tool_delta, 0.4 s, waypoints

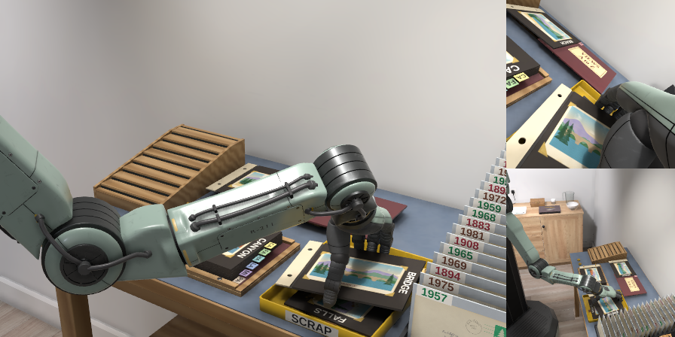R 140 633 1005, -3 100 4, 43 -2 90, 115, tips 20 -27 140, 27 138 141, 5 139 142, -16 139 138. Base. Camera 666, -1 41 91, 100 2 0

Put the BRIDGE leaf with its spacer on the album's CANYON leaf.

R500501494t499506502i500492503m500496501r500498501 B500500500
